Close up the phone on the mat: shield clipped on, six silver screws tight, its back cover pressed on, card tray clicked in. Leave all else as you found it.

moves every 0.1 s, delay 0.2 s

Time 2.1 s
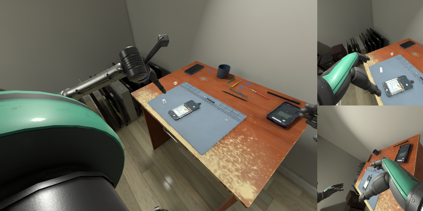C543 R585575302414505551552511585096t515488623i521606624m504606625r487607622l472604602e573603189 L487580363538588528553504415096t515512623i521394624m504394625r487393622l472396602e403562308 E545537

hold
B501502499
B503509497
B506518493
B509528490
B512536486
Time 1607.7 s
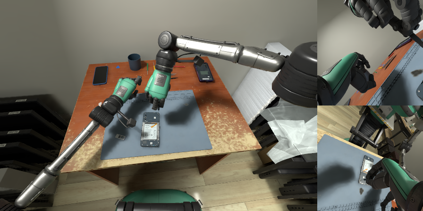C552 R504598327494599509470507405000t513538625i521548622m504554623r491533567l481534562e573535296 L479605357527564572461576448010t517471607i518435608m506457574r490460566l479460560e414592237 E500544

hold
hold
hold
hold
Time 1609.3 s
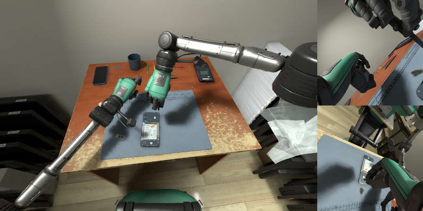C552 R504598327494599509470507405000t513538625i521548622m504554623r491533567l481534562e573535296 L479605357527564572461576448010t517471607i518435608m506457574r490460566l479460560e414592237 E500544

hold
hold
hold
hold
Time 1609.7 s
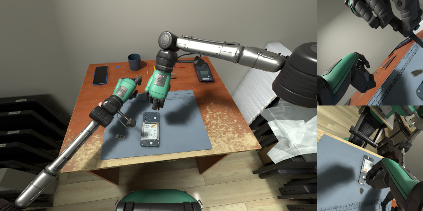C552 R504598327494599509470507405000t513538625i521548622m504554623r491533567l481534562e573535296 L479605357527564572461576448010t517471607i518435608m506457574r490460566l479460560e414592237 E500544

hold
hold
hold
hold
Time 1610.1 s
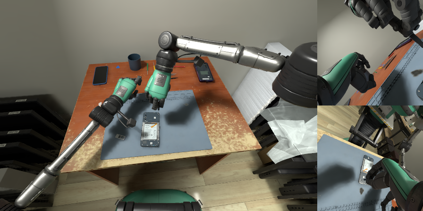C552 R504598327494599509470507405000t513538625i521548622m504554623r491533567l481534562e573535296 L479605357527564572461576448010t517471607i518435608m506457574r490460566l479460560e414592237 E500544

hold
hold
hold
hold
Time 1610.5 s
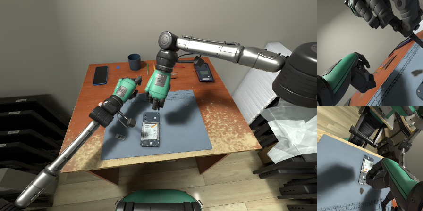C552 R504598327494599509470507405000t513538625i521548622m504554623r491533567l481534562e573535296 L479605357527564572461576448010t517471607i518435608m506457574r490460566l479460560e414592237 E500544

hold
hold
hold
hold
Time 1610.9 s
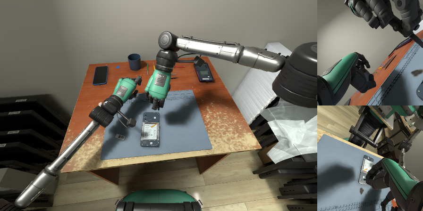C552 R504598327494599509470507405000t513538625i521548622m504554623r491533567l481534562e573535296 L479605357527564572461576448010t517471607i518435608m506457574r490460566l479460560e414592237 E500544

hold
hold
hold
R500500499500501500500
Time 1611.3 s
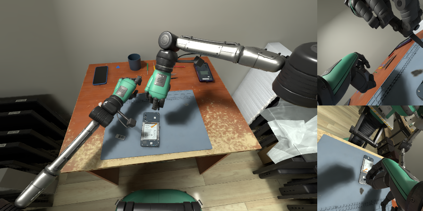C552 R504598327494599509470507405000t513538625i521548622m504554623r491533567l481534562e573535296 L479605357527564572461576448010t517471607i518435608m506457574r490460566l479460560e414592237 E500544

R500499499500503500500
R500499499500503500500
R500500500500503501500
hold
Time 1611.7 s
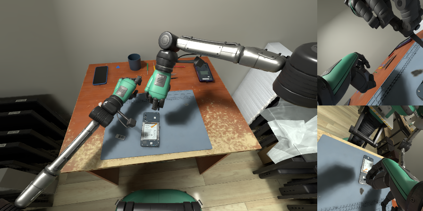C552 R504598327494599510467507406000t513538625i521548622m504554623r491533567l481534562e574535296 L479605357527564572461576448010t517471607i518435608m506457574r490460566l479460560e414592237 E500544

hold
hold
hold
hold
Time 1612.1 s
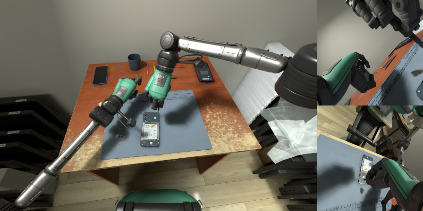C552 R504598327494599510465507406000t513538625i521548622m504554623r491533567l481534562e574536296 L479605357527564572461576448010t517471607i518435608m506457574r490460566l479460560e414592237 E500544

hold
hold
hold
hold
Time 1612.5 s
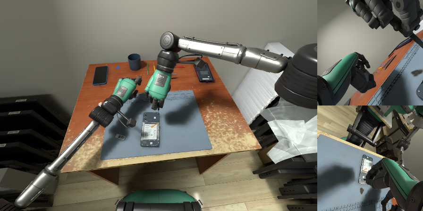C552 R504598327494599510465507406000t513538625i521548622m504554623r491533567l481534562e574536296 L479605357527564572461576448010t517471607i518435608m506457574r490460566l479460560e414592237 E500544

hold
hold
hold
hold
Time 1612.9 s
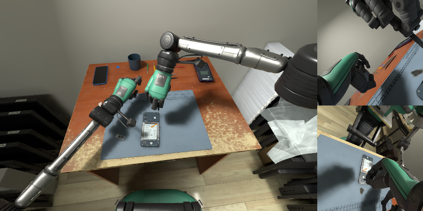C552 R504598327494599510465507406000t513538625i521548622m504554623r491533567l481534562e574536296 L479605357527564572461576448010t517471607i518435608m506457574r490460566l479460560e414592237 E500544

hold
hold
hold
hold
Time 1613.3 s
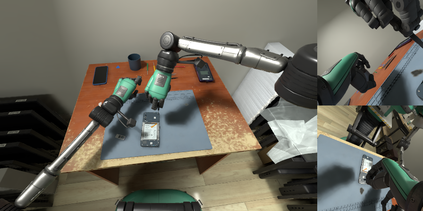C552 R504598327494599510465507406000t513538625i521548622m504554623r491533567l481534562e574536296 L479605357527564572461576448010t517471607i518435608m506457574r490460566l479460560e414592237 E500544

hold
hold
hold
hold
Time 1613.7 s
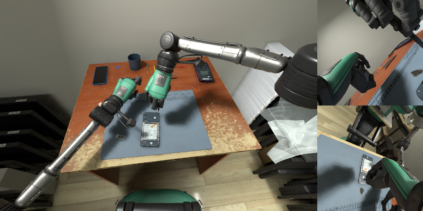C552 R504598327494599510465507406000t513538625i521548622m504554623r491533567l481534562e574536296 L479605357527564572461576448010t517471607i518435608m506457574r490460566l479460560e414592237 E500544

hold
hold
hold
hold
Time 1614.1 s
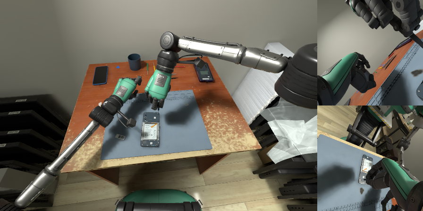C552 R504598327494599510465507406000t513538625i521548622m504554623r491533567l481534562e574536296 L479605357527564572461576448010t517471607i518435608m506457574r490460566l479460560e414592237 E500544

hold
hold
hold
hold
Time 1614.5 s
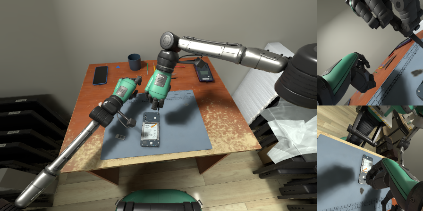C552 R504598327494599510465507406000t513538625i521548622m504554623r491533567l481534562e574536296 L479605357527564572461576448010t517471607i518435608m506457574r490460566l479460560e414592237 E500544

hold
hold
hold
hold
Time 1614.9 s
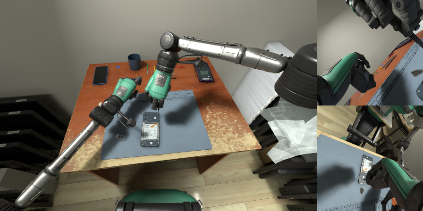C552 R504598327494599510465507406000t513538625i521548622m504554623r491533567l481534562e574536296 L479605357527564572461576448010t517471607i518435608m506457574r490460566l479460560e414592237 E500544

hold
hold
hold
hold
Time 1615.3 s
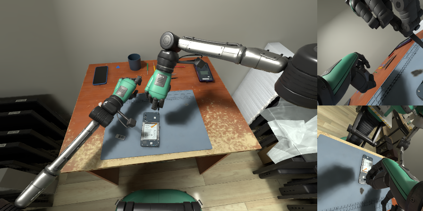C552 R504598327494599510465507406000t513538625i521548622m504554623r491533567l481534562e574536296 L479605357527564572461576448010t517471607i518435608m506457574r490460566l479460560e414592237 E500544

R500499499500501499500
R500499499500503499500
R500499500500503500500
R500500500500503501500
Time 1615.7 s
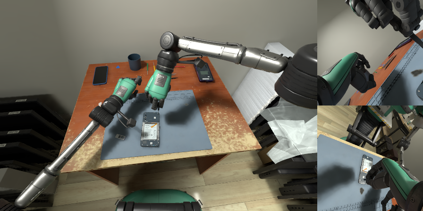C552 R504598327495599510465507407000t513538625i521548622m504554623r491533567l481534562e574536296 L479605357527564572461576448010t517471607i518435608m506457574r490460566l479460560e414592237 E500544

R500500500
hold
hold
hold
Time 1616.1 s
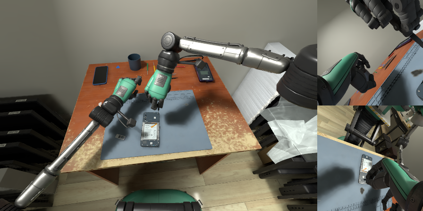C552 R504598327494599510461507408000t513538625i521548622m504554623r491533567l481534562e575536296 L479605357527564572461576448010t517471607i518435608m506457574r490460566l479460560e414592237 E500544

R500499499500501500500
R500499499500503500500
R500500500500504500500
hold
R500500500
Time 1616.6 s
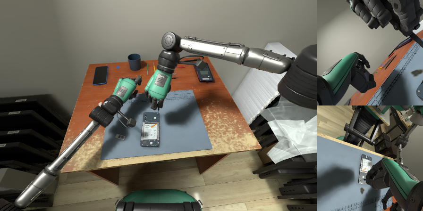C552 R504598327495599510459507409000t513538625i521548622m504554623r491533567l481534562e576536295 L479605357527564572461576448010t517471607i518435608m506457574r490460566l479460560e414592237 E500544

hold
hold
R500499499500502500500
R500499499500503500500
R500500499500504500500
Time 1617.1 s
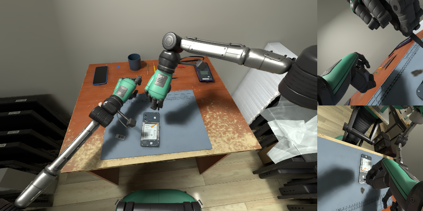C552 R504598327495599510457507410000t513538625i521548622m504554623r491533567l481534562e576536295 L479605357527564572461576448010t517471607i518435608m506457574r490460566l479460560e414592237 E500544

hold
R500500500
hold
hold
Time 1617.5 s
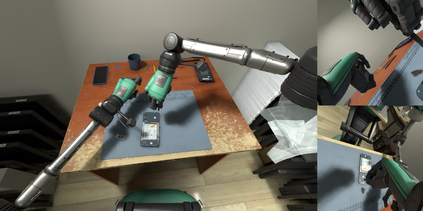C552 R504598327495599510454507411000t513538625i521548622m504554623r491533567l481534562e577536295 L479605357527564572461576448010t517471607i518435608m506457574r490460566l479460560e414592237 E500544

hold
hold
hold
hold
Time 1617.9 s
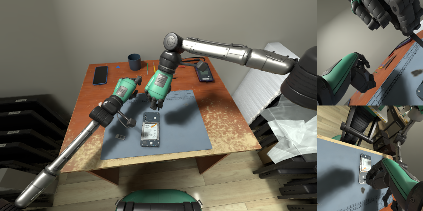C552 R504598327495599510454507411000t513538625i521548622m504554623r491533567l481534562e577536295 L479605357527564572461576448010t517471607i518435608m506457574r490460566l479460560e414592237 E500544

hold
hold
hold
hold
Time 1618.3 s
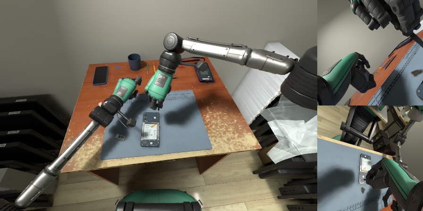C552 R504598327495599510454507411000t513538625i521548622m504554623r491533567l481534562e577536295 L479605357527564572461576448010t517471607i518435608m506457574r490460566l479460560e414592237 E500544

hold
hold
hold
hold
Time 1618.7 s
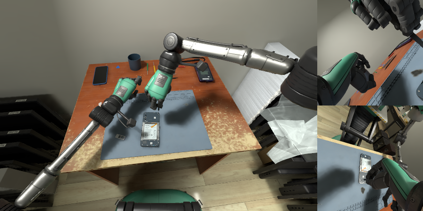C552 R504598327495599510454507411000t513538625i521548622m504554623r491533567l481534562e577536295 L479605357527564572461576448010t517471607i518435608m506457574r490460566l479460560e414592237 E500544

hold
hold
hold
hold
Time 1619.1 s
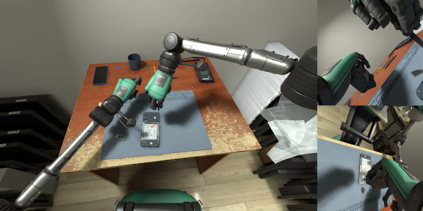C552 R504598327495599510454507411000t513538625i521548622m504554623r491533567l481534562e577536295 L479605357527564572461576448010t517471607i518435608m506457574r490460566l479460560e414592237 E500544

hold
hold
hold
hold
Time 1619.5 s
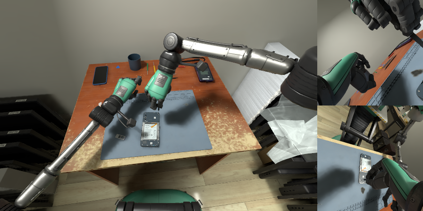C552 R504598327495599510454507411000t513538625i521548622m504554623r491533567l481534562e577536295 L479605357527564572461576448010t517471607i518435608m506457574r490460566l479460560e414592237 E500544

hold
hold
hold
hold
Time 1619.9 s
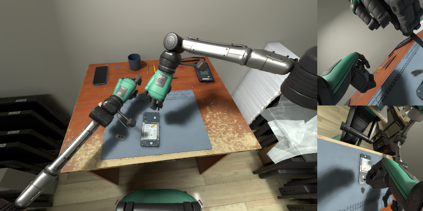C552 R504598327495599510454507411000t513538625i521548622m504554623r491533567l481534562e577536295 L479605357527564572461576448010t517471607i518435608m506457574r490460566l479460560e414592237 E500544

hold
hold
hold
hold
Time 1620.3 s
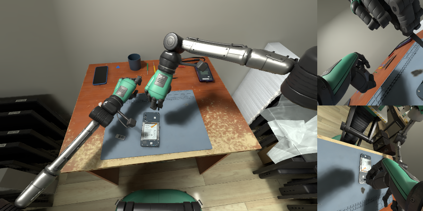C552 R504598327495599510454507411000t513538625i521548622m504554623r491533567l481534562e577536295 L479605357527564572461576448010t517471607i518435608m506457574r490460566l479460560e414592237 E500544

hold
hold
hold
hold
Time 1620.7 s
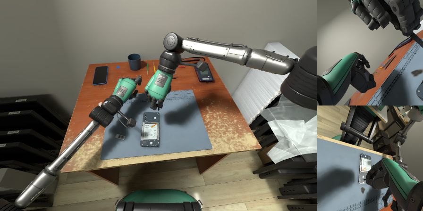C552 R504598327495599510454507411000t513538625i521548622m504554623r491533567l481534562e577536295 L479605357527564572461576448010t517471607i518435608m506457574r490460566l479460560e414592237 E500544

hold
hold
hold
hold
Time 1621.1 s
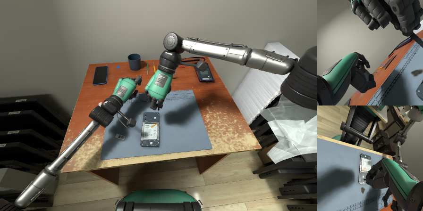C552 R504598327495599510454507411000t513538625i521548622m504554623r491533567l481534562e577536295 L479605357527564572461576448010t517471607i518435608m506457574r490460566l479460560e414592237 E500544

hold
hold
hold
hold
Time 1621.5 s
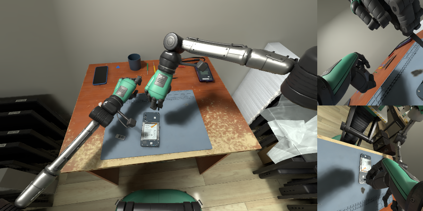C552 R504598327495599510454507411000t513538625i521548622m504554623r491533567l481534562e577536295 L479605357527564572461576448010t517471607i518435608m506457574r490460566l479460560e414592237 E500544

hold
hold
hold
hold
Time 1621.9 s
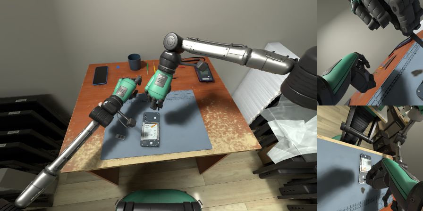C552 R504598327495599510454507411000t513538625i521548622m504554623r491533567l481534562e577536295 L479605357527564572461576448010t517471607i518435608m506457574r490460566l479460560e414592237 E500544

hold
hold
hold
hold
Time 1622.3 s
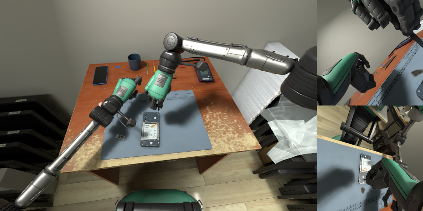C552 R504598327495599510454507411000t513538625i521548622m504554623r491533567l481534562e577536295 L479605357527564572461576448010t517471607i518435608m506457574r490460566l479460560e414592237 E500544

hold
hold
hold
hold
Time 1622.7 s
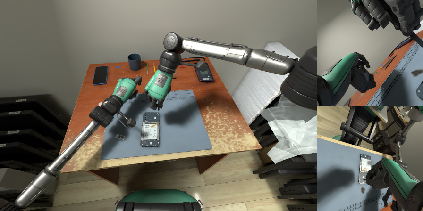C552 R504598327495599510454507411000t513538625i521548622m504554623r491533567l481534562e577536295 L479605357527564572461576448010t517471607i518435608m506457574r490460566l479460560e414592237 E500544

hold
hold
hold
hold
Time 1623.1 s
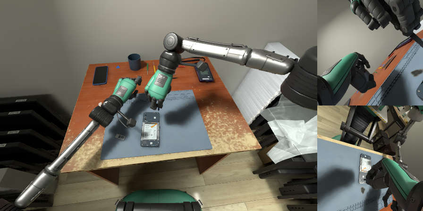C552 R504598327495599510454507411000t513538625i521548622m504554623r491533567l481534562e577536295 L479605357527564572461576448010t517471607i518435608m506457574r490460566l479460560e414592237 E500544

hold
hold
hold
hold
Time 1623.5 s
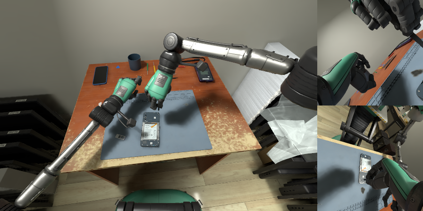C552 R504598327495599510454507411000t513538625i521548622m504554623r491533567l481534562e577536295 L479605357527564572461576448010t517471607i518435608m506457574r490460566l479460560e414592237 E500544

hold
hold
hold
hold
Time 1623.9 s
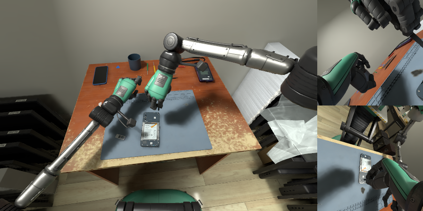C552 R504598327495599510454507411000t513538625i521548622m504554623r491533567l481534562e577536295 L479605357527564572461576448010t517471607i518435608m506457574r490460566l479460560e414592237 E500544

hold
hold
hold
hold
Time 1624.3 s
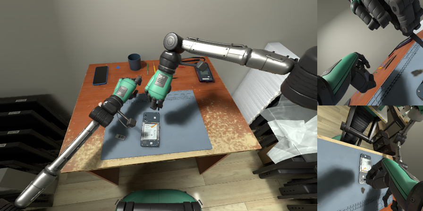C552 R504598327495599510454507411000t513538625i521548622m504554623r491533567l481534562e577536295 L479605357527564572461576448010t517471607i518435608m506457574r490460566l479460560e414592237 E500544

hold
hold
hold
hold
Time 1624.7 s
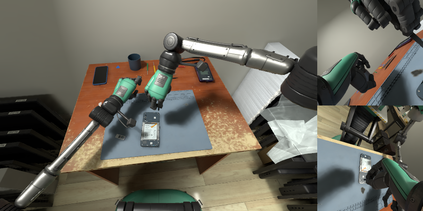C552 R504598327495599510454507411000t513538625i521548622m504554623r491533567l481534562e577536295 L479605357527564572461576448010t517471607i518435608m506457574r490460566l479460560e414592237 E500544

hold
hold
hold
hold
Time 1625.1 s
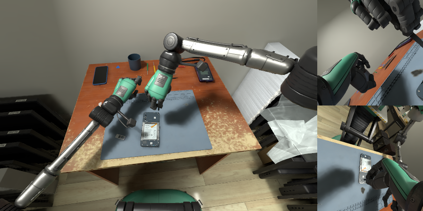C552 R504598327495599510454507411000t513538625i521548622m504554623r491533567l481534562e577536295 L479605357527564572461576448010t517471607i518435608m506457574r490460566l479460560e414592237 E500544

hold
hold
hold
hold
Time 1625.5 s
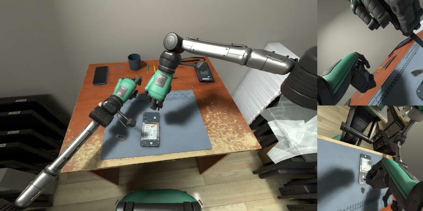C552 R504598327495599510454507411000t513538625i521548622m504554623r491533567l481534562e577536295 L479605357527564572461576448010t517471607i518435608m506457574r490460566l479460560e414592237 E500544

R500500500
R500501500
hold
hold
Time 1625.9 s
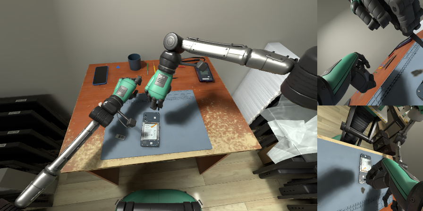C552 R504599327495599510454507411000t513538625i521548622m504554623r491533567l481534562e577536295 L479605357527564572461576448010t517471607i518435608m506457574r490460566l479460560e414592237 E500544

hold
hold
hold
hold
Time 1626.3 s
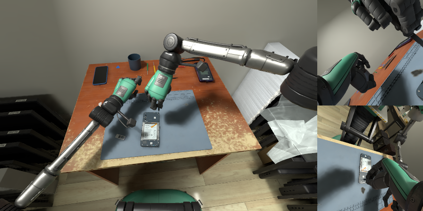C552 R504599327495599510454507411000t513538625i521548622m504554623r491533567l481534562e577536295 L479605357527564572461576448010t517471607i518435608m506457574r490460566l479460560e414592237 E500544

R500499499
Re500496501
R500498500
hold
